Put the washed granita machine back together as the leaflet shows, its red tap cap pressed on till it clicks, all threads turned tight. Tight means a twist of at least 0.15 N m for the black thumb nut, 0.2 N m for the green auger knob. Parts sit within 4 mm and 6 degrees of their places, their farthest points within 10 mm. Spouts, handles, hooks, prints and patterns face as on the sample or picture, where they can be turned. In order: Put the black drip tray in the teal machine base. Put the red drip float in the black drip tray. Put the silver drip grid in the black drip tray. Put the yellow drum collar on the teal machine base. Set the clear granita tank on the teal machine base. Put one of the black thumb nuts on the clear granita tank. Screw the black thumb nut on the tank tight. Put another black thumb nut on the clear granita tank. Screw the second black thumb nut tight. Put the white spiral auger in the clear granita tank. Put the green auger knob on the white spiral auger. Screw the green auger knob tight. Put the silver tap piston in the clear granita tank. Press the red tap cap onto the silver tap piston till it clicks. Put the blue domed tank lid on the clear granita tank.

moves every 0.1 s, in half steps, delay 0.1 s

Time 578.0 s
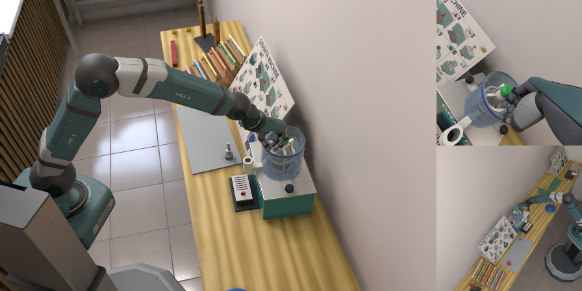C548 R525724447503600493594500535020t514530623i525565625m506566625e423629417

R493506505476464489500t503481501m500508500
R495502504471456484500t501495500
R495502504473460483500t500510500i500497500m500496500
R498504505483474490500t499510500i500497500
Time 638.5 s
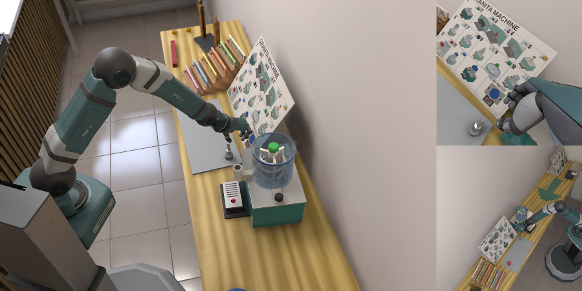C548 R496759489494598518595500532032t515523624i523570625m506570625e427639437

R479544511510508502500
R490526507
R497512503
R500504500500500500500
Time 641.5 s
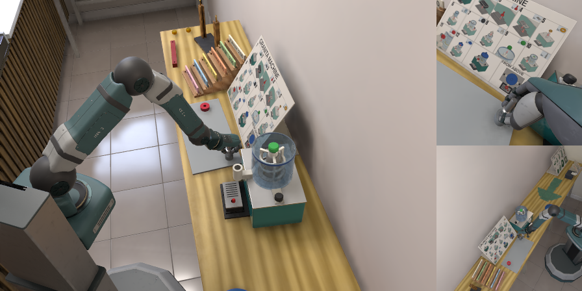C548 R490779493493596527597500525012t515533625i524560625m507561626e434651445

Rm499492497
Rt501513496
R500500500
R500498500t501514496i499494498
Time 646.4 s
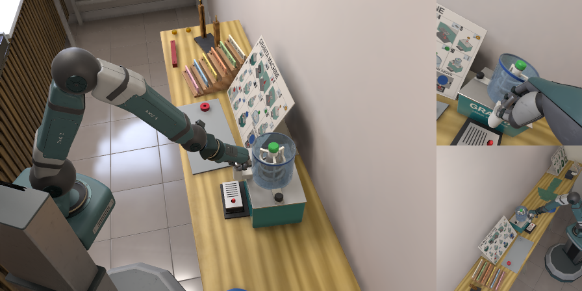C548 R497741442502597523600499496007t524537624i527563626m506555624e413623414

Rt499499500i499501500m500502501
R499498507t500497500i500503500m501505501
Rt499495500i500504500m501507501
Rt495489500i498508499m501513501
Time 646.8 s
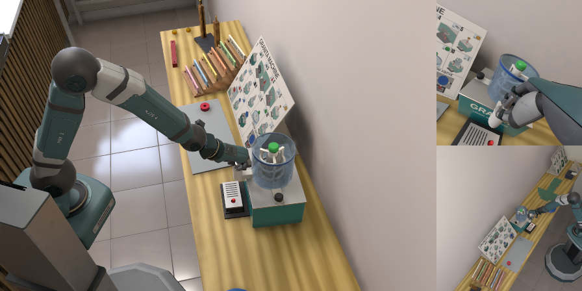C548 R497741443502597523600499496011t524535624i527565626m506556624e413623414

Rt493490500i497505499m501513501
Rt493493500i498501499m500508500
Rt495498501i499498500m500502501
Rm500498500
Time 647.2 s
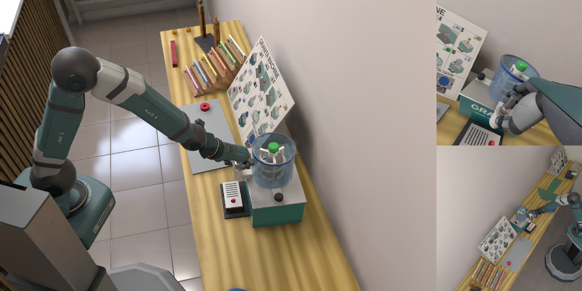C548 R497741443502597524600499496031t517525624i525570625m506570625e413623415

Rt499501500i499499500
hold
hold
R500496500
R500488500t499500500
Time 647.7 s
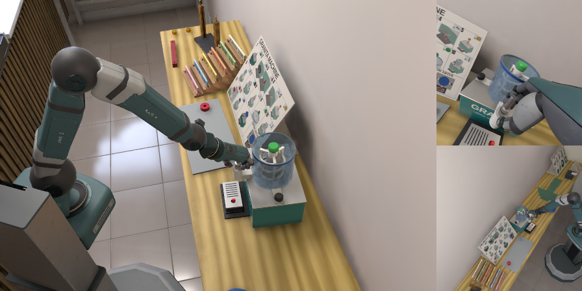C548 R497741443502597524600499496028t516526624i524568625m507568625e413623415

R500476500
R500464500498496496500
R502450504488484488500
R502442506480470478500
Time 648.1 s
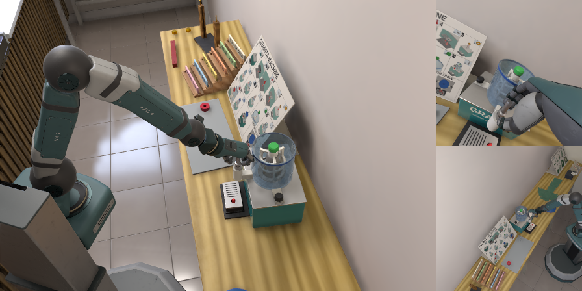C548 R497735443504597522600497498028t515526624i524568625m507568625e410621414

R501446508476466473500
R499456507477468473500
R501474506482476479500
R500488504488486488500
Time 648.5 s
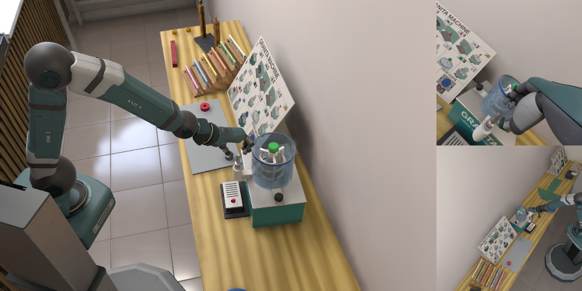C548 R498725444518598509595480522028t515526624i524568625m507568625e402618412

R501496502495494493500
hold
R500500500500500500500
hold
hold
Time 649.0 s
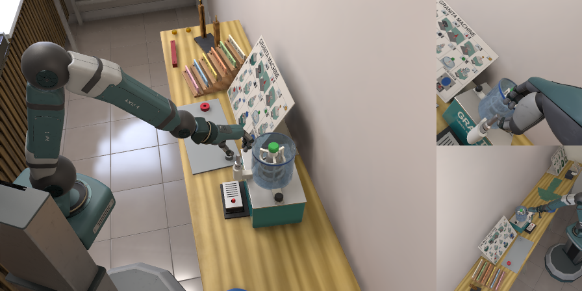C548 R498724444522597506594477527028t515526624i524568625m507568625e401617412

Rt515505500i501511501m500505502
Rt540524492i503536498m500524504
Rt551544477i503556486m499558497
Rt538559461i502561473m498571482
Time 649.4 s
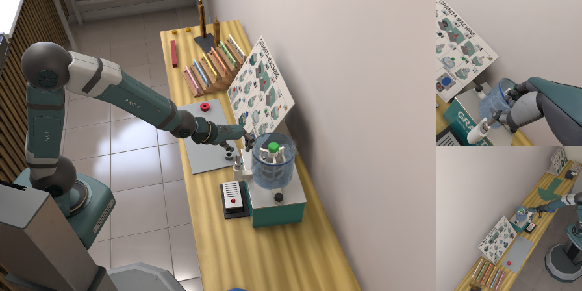C548 R498724444522597506594477527038t551544619i526600624m507592630e401617412

Rt504561454i500537479m498556478
Rt490540469i500518486m498529481
Rt489519485i500507493m499510491
Rt495503498i496494506m499499500
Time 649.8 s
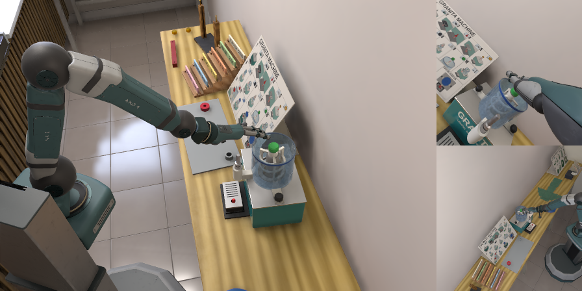C548 R498724444522597506594477527028t561600577i527638603m505647608e401617412

Rt497487508i491464523m499458519
Rt489472513i490429527m500411504
Rt478459510i494421516m502403468
Rt469455498i499441502m503436453
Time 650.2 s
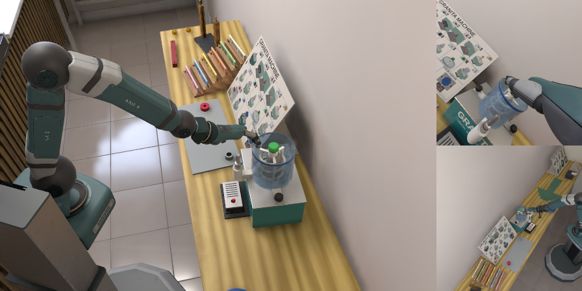C548 R498724444522597506594477527000t552585586i517593627m503585624e401617412

Rt475467494m502478464
Rt485483494i501490498
Rt494493498i500497499m500499494
R500502500t498496499i500496499m500500495
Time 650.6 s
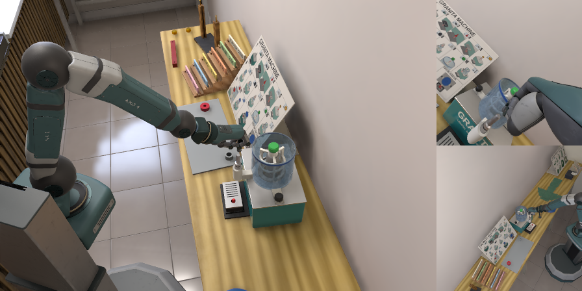C548 R498724444522597506594477527000t524548582i517551625m506544579e401617412

R498512501t498498499i500499500
R498522501t498498498i500499500
R500522500
R499518498
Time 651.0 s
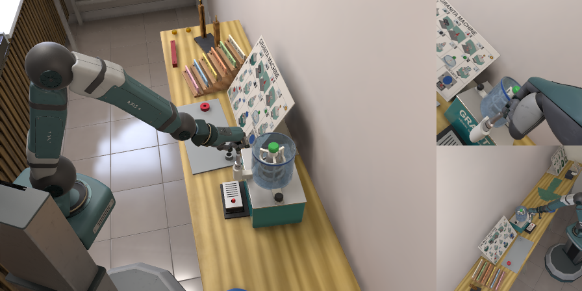C548 R498727444522597506594477527000t522545581i517549625m506544574e402618412

R499518498
R497522499
R499526498i500499500
R499528498
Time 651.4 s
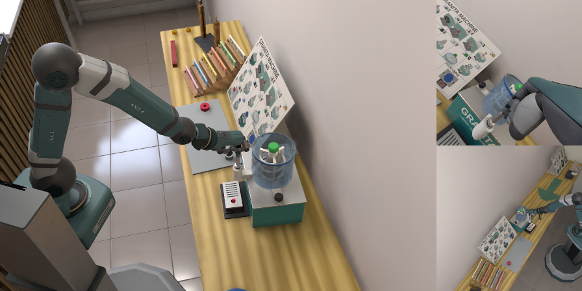C548 R498731444522597506594477527000t521544580i517548625m506544574e405619413

R499522498
R499516498
hold
hold
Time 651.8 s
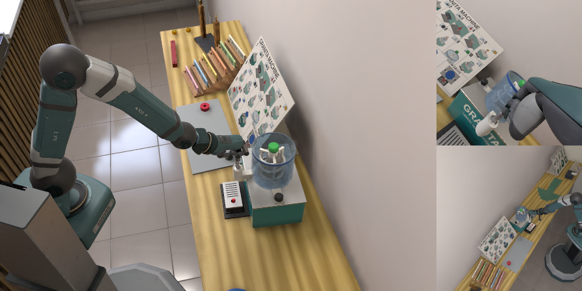C548 R498734444522597506594477527000t521544580i517548624m506544574e408620414

R499508498
R497510499
hold
hold
hold
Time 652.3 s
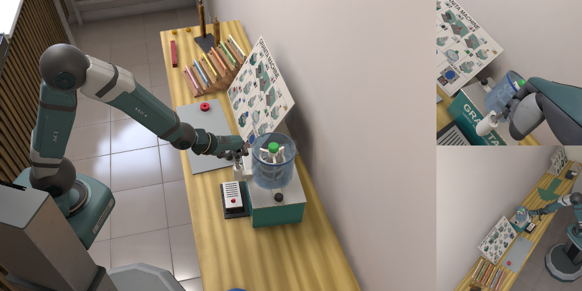C548 R498734444522597506593477527000t521544580i517548625m506544574e408620414

R500486500i500499500
R499464498
R502446499
R500444500
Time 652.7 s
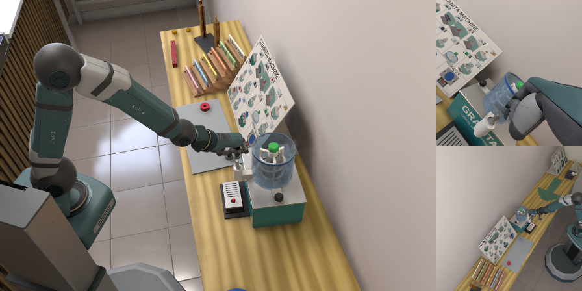C548 R498728443522597506594477527000t521544580i517547624m506544574e403618413

R500464500
hold
hold
R500500500
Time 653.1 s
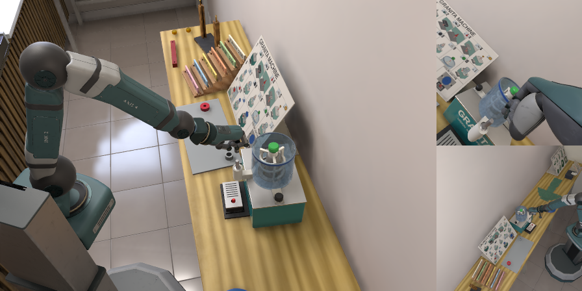C548 R498724443522597506594477527000t521544580i517547624m506544574e400617412

Ri500502500
Rt499500508i499510503m500500504
Rt498492529i498528505m499505523
Rt495469543i503547503m499528544
Rt495450536i505547499m500552545
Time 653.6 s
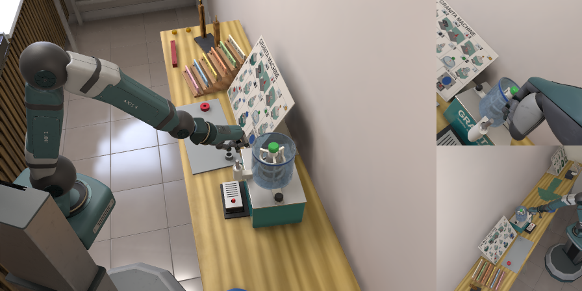C548 R498724443522597506594477527000t521544589i517555627m506543580e400617412

Rt496451517i505530497m499553529
Rt498470502i505519496m502539509
Rt499486497m501519500
hold
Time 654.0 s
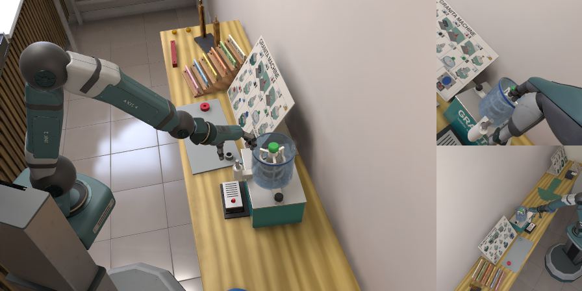C548 R497724443522597506594477527095t515492624i522602626m505601626e400617412

Rt500497499i501503499
hold
hold
hold
hold
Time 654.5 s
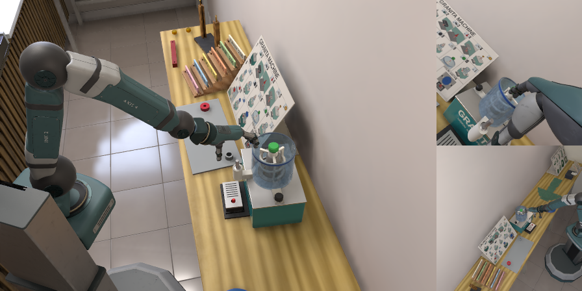C548 R497724443522597506594477527096t515488623i524606624m506606625e400617412

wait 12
R499492507500498500500t500508501i500496501m500494500
R496484521498494501500t500517501i500488501m500487500
R487488551494484502500t500516501i500488500m500487500
R480498580492474501500t500499500i500501499m500506500
R474514607489466500500t500486499i500512498
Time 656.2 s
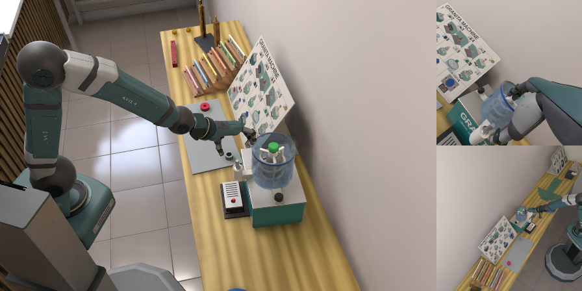C548 R496722450520598505591479535076t515503624i523593626m506594625e399617413

R469526622487462501500
R466536630487460501500i500505499
R466542630488462498500
R464546630488462498500
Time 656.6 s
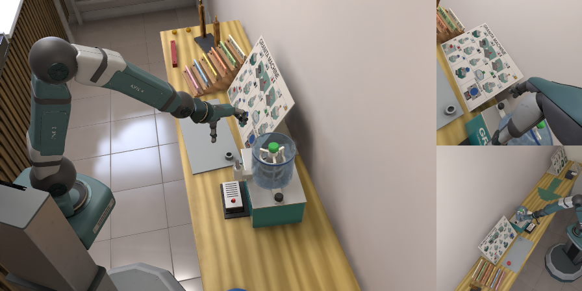C548 R491726471519598502581483556096t515489623i524606624m506606625e403619420

R464548630488462498500
R464548630490464496500
R463550629490464496500t500510501i500492501m500493500
R462552625490466496500t500516501i500485501m500487500
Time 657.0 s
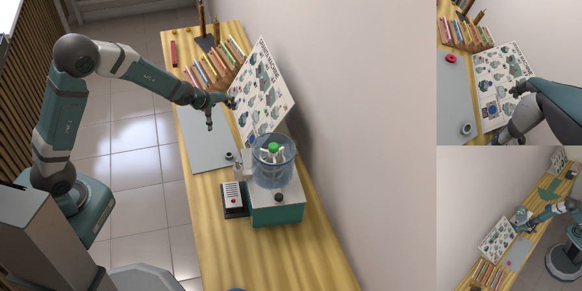C548 R484736496521598498563488577096t515488623i524606624m506606625e409625433

R463554622491468495500t500515501i500486501m500487500
R465556622493470494500t500513500i500488500m500487500
R466556619493470494500t500512500i500488500m500488500
R466558614493472494500t500507500m500488500
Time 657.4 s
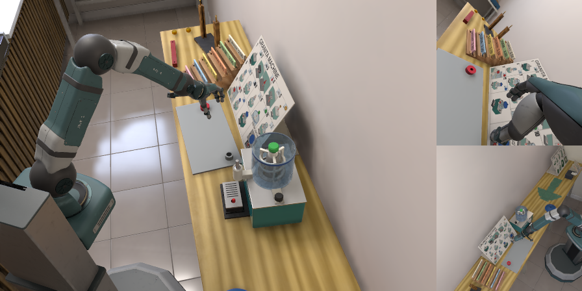C548 R478747521525597497543492590072t515504624i523590626m506592625e414636448

R465558613493472494500t500506500i500496500m500495500
R468560609493474494500t500499500m500499500
R468560605495476493500t500507500i500497500m500498500
R470562598495478493500t500501500i500499500
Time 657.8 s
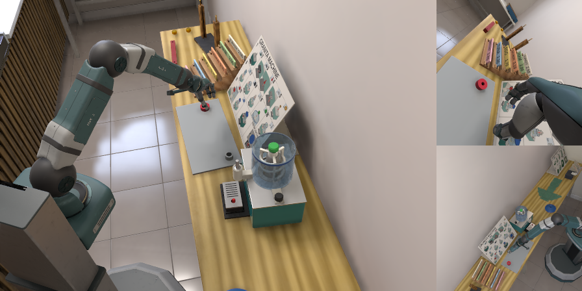C548 R472759543529595496524497597055t515512624i523582626m506583625e415650462

R473564590497480493500t500508500i500496500m500496500
R479560574498484494500t500498500i501500500m500499500
R482554555498488496500t500498500
R490538533i500501500
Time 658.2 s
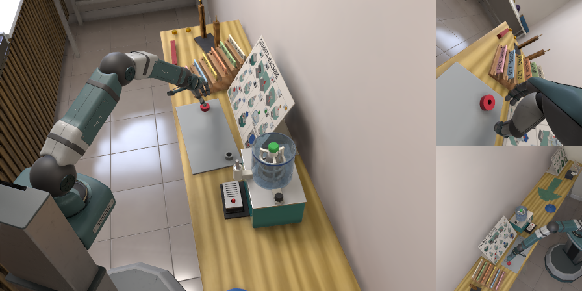C548 R467771561534594497510500599048t515517624i524579626m506580625e415667473

R494526516501496497500
R498512505
hold
hold
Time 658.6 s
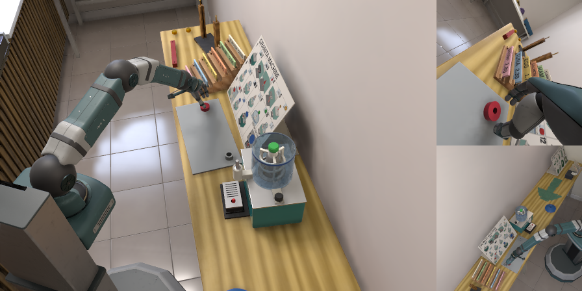C548 R465777566535594498506500600052t515513624i524580626m506580625e415674476

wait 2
R496512502
R494524502
R496532502
R499532503500500500500
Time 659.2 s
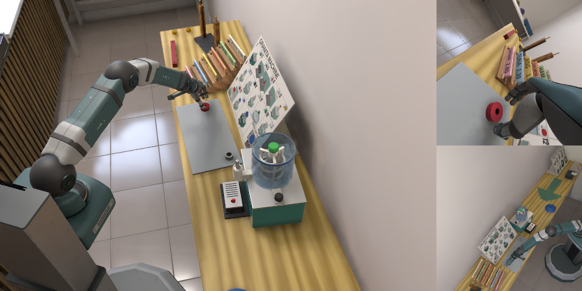C548 R465780566535594498506500600052t515513624i524580626m506580625e415675477

R500524500
R500516500
R500506500
hold
